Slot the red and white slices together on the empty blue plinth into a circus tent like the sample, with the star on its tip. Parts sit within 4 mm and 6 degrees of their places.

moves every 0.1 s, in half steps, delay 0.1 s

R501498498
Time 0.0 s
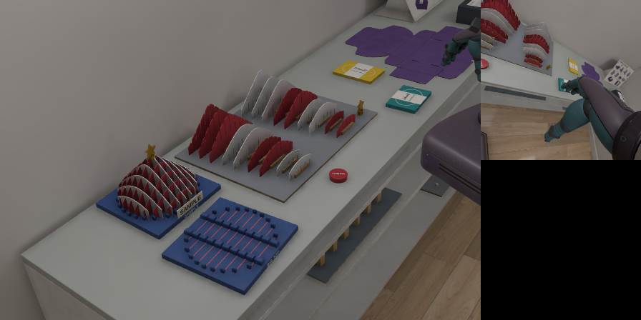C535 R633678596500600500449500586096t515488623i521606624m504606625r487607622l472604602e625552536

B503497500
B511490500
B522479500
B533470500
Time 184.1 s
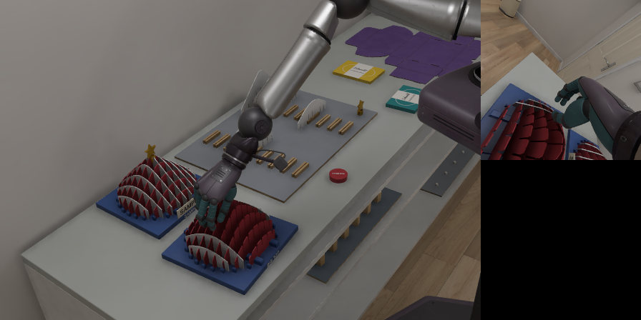C535 R473714503479598499437486423019t516529624i524563626m506563625r490540566l479539559e554615569

R541440585494522500500
R549460605493528499500
R555474618493532499500
R558490623493534499500
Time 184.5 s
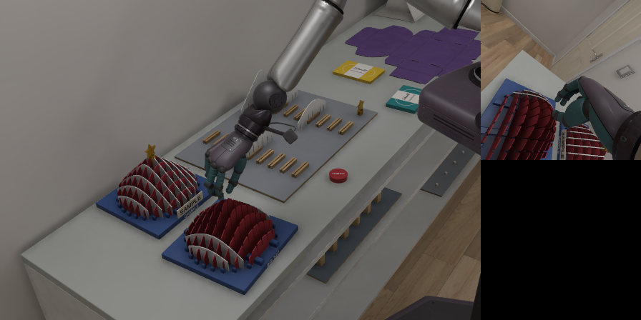C535 R478705515478598499429483431017t516531624i524563626m506563625r490540566l479539559e560599575

R559498624493536499500
R561504626493536499500
R561506626493536499500
R561508626493534499500
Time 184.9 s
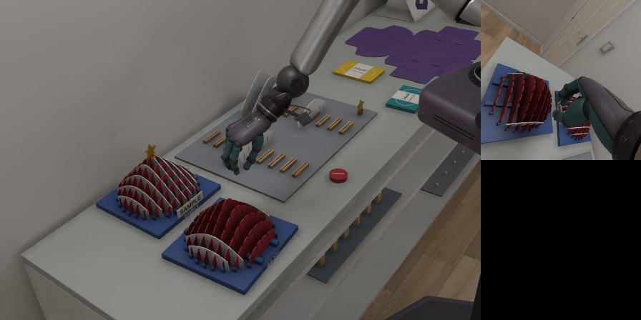C535 R489704539478598499415480451017t516531624i524563626m506563625r490540566l479539559e569591583

R559508624493534499500
R559508624493534499500
R559506624493534499500
R559506624493534499500
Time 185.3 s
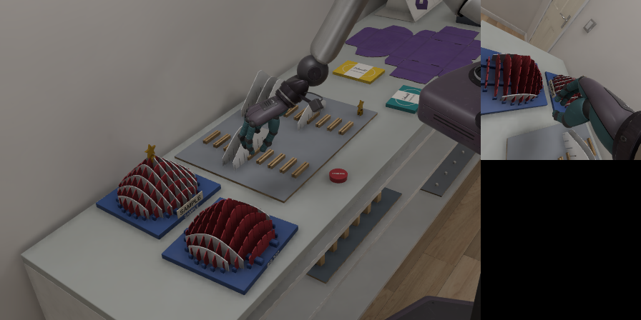C535 R498705558478598499408479468017t516531624i524563626m506563625r490540566l479539559e579588593

R559506624493534499500
R559506624493536499500
R559506624493536499500
R559506624492534501500
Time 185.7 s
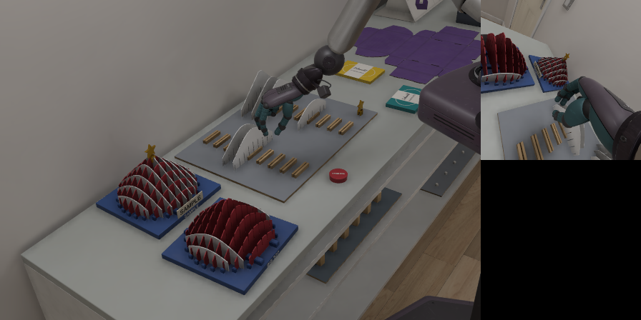C535 R509707583478598499403478491017t516531624i524563626m506563625r490540566l479539559e591588602

R559508624492534501500
R561508626492534501500
R559508624493536499500
R558506626493536499500
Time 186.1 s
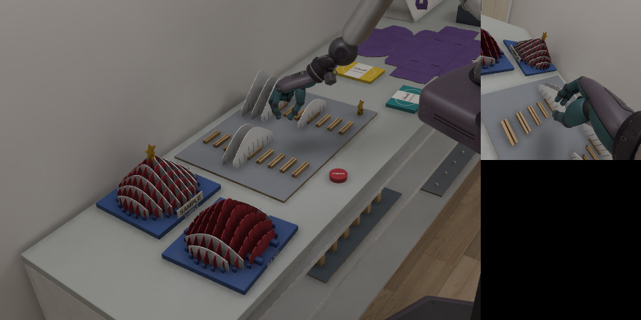C535 R519708605478598498403478513017t516531624i524563626m506563625r490540566l479539559e605591611

R558506626493536499500
R559506624493534499500
R559508624493534499500
R559510624493534499500
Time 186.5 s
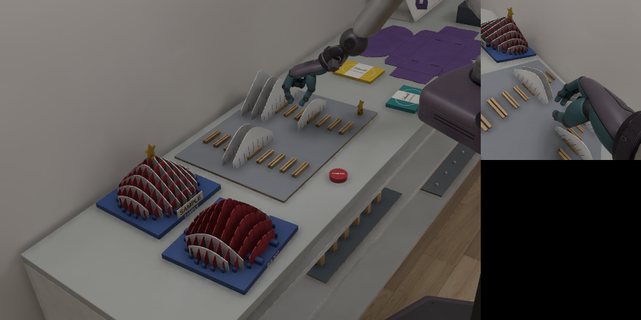C535 R528710627478598498408480534017t516531624i524563626m506563625r490540566l479539559e616593615

R559516622493534499500
R558524617494534500500
R553532611494532500500
R542542589496526499500
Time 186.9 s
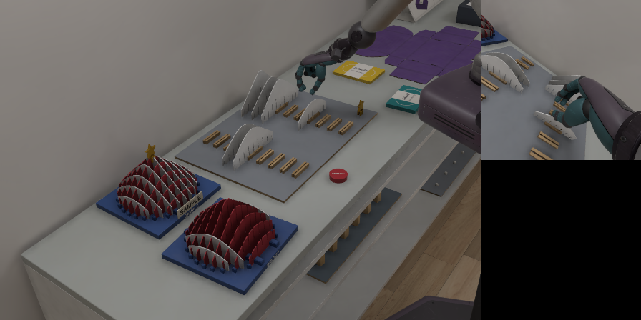C535 R537712645478598498415482550017t516531624i524563626m506563625r490540566l479539559e626599619

R531548566497518500500
R517544536497510500500
R510534516500506500500
R505518504
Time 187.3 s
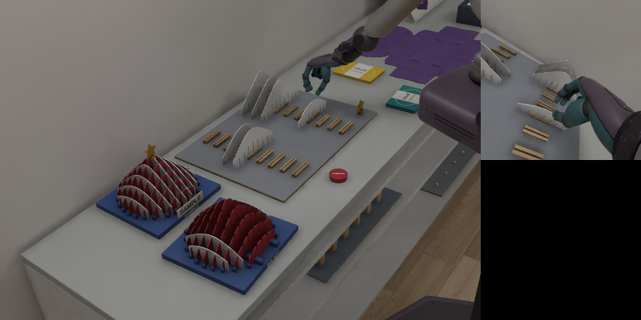C535 R543721659478597498423484561017t516531624i524563626m506563625r490540566l479539559e630607622

hold
hold
hold
hold
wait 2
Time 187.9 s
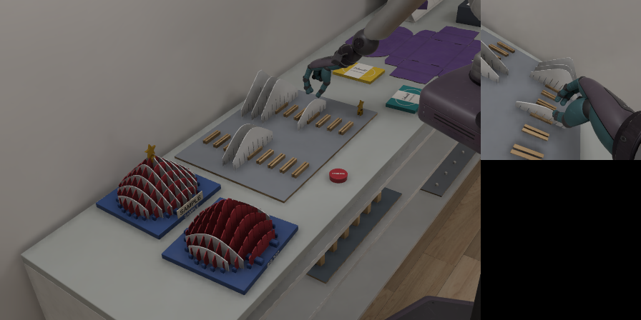C535 R543723659478598499423484562017t516531624i524563626m506563625r490540566l479539559e629609622

R500498497
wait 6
R501512498
R503524500
R501532498
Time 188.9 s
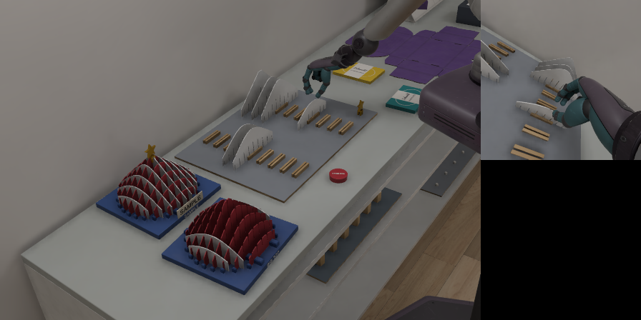C535 R543723659478598499423484562017t516531624i524563626m506563625r490540566l479539559e629609622

R501532498
R501526498
R501522498
hold
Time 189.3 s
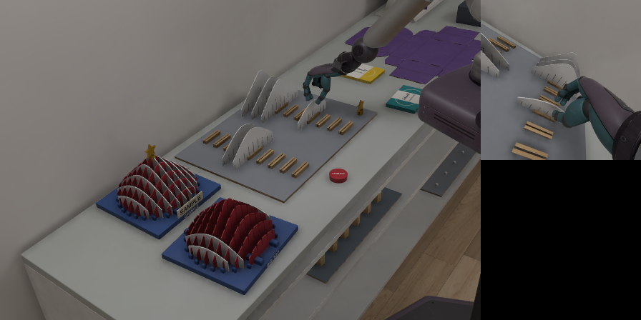C535 R543729659478598498423484562017t516531624i524563626m506563625r490540566l479539559e628614623

hold
hold
Rt499505500i500495500m500495500
hold
Rt500505500i500494500m500495500
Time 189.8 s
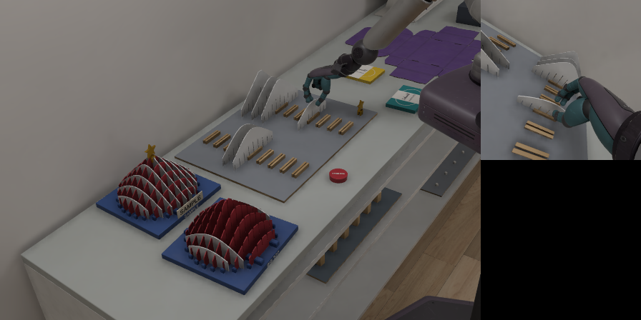C535 R543730659478598499423484562017t516531624i524563626m506562625r490540566l479539559e628616623

Rt500505500i500494500m500495500
Rt500505500i500494500m500495500
Rt500505500i500494500m500495500
Rm500496500
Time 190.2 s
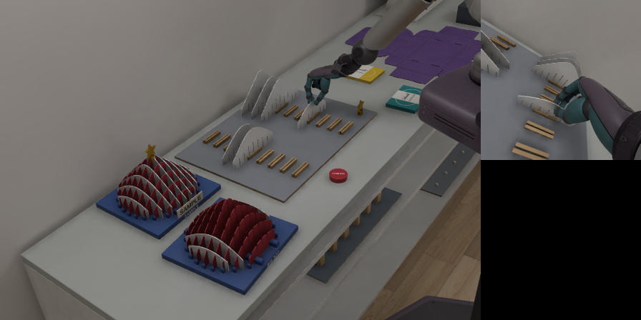C535 R543730659478598499423484562003t515537625i524555626m506555625r490540566l479539559e628616623

R501492498t500505498i499497498m500499499
R501484498r500501498l500500498
R501476498t501505498r500500497
R501472498m500499499r500500497l501500497
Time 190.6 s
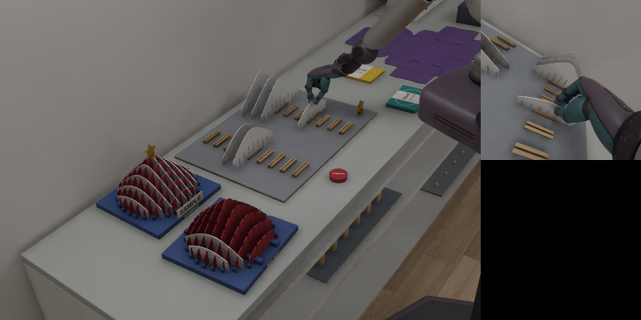C535 R543729659478598499423484562000t515539625i524553626m506553625r490540565l479539559e628615623

R501472498m500498499r500500497l501501498
R501476498499498502500
R501484498
hold
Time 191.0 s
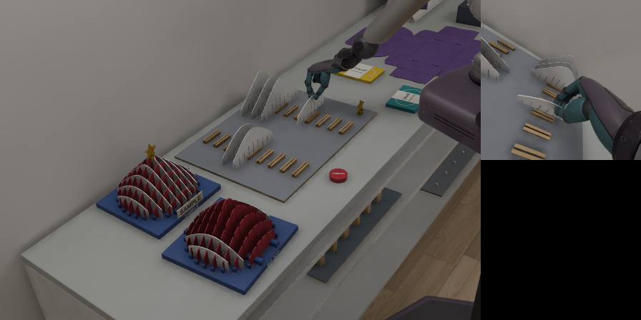C535 R543725659478598499423483562000t515539624i524553625m506554625r490540561l479540556e629611623

hold
hold
R501500498
R500500494500502500500
R493484481500508500500
